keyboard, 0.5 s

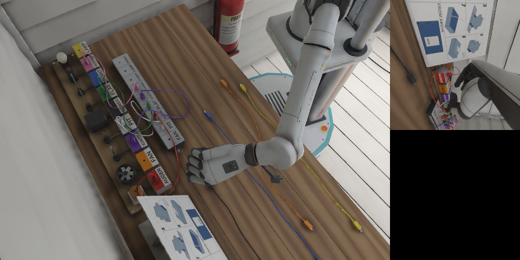R 1 984 405, -54 64 54, -76 -10 -64, 9, tips 25 45 155, 25 89 157, 9 62 105, -14 57 94, -30 55 85. Base. Camera 1119, 0 89 46, 100 0 0

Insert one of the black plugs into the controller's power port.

> d40 f68 s43 k1 e7 l1 x1
